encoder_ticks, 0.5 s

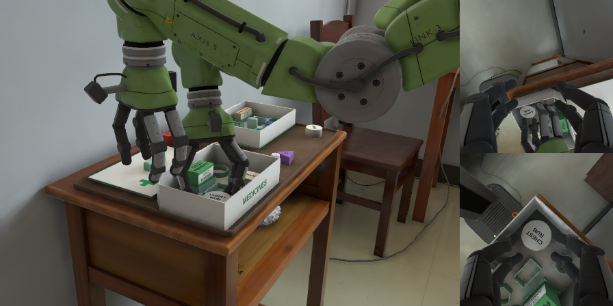R joints -38 19 16 65 152 129 130, 406 149 41, -24 20 -95, 70 71 -3, 57, tips 18 -36 147, 18 37 147, -18 32 146, -18 -32 146. L joints 10 -21 63 72 117 152 -93, 450 263 130, 0 0 -100, 94 -34 0, 64, tips 18 40 147, 18 -40 147, -18 -40 146, -18 40 146. Torso joints 695. Base. Camera 30 767 405, 45 -81 -37, -87 -49 2
1621,2259,2226,2787,3778,3512,3526,57,18,-36,147,18,37,147,-18,32,146,-18,-32,146,2163,1811,2770,2863,3380,3773,992,64,18,40,147,18,-40,147,-18,-40,146,-18,40,146,695,0,0,2048

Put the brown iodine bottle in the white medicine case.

1629,2252,2245,2796,3754,3547,3499,55,18,-35,146,18,34,146,-18,34,147,-18,-34,146,2182,1815,2772,2856,3383,3769,977,64,18,40,147,18,-40,147,-18,-40,146,-18,40,146,695,0,0,2048
